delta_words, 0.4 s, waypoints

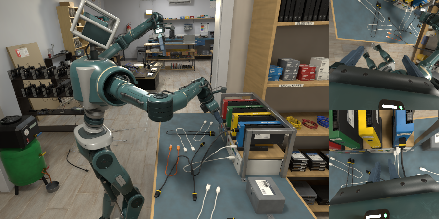R 252 458 939, 50 86 7, 16 -1 -99, 22. L -12 184 1342, 16 90 -41, -9 -40 -91, 110. Base. Camera 1514, -1 39 92, 100 3 0

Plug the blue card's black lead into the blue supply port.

R left 40 down 46 away 80 tipnear 1 ccw 21 open 1 L right 1 down 1 tipaway 0 B499500500
